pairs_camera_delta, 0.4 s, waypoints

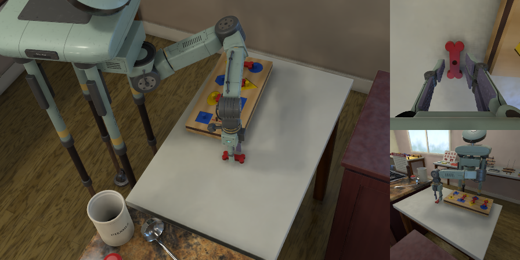R 138 82 1808, 10 62 78, 30 -76 57, 40. Base. Camera 1501, -10 -62 -78

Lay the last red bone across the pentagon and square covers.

position x=+1 y=+6 z=+8 rotation rx=+0.1 ry=+0.0 rz=+0.0 grip=-28 | base forward=+0 left=+0 turn_left=+0.0
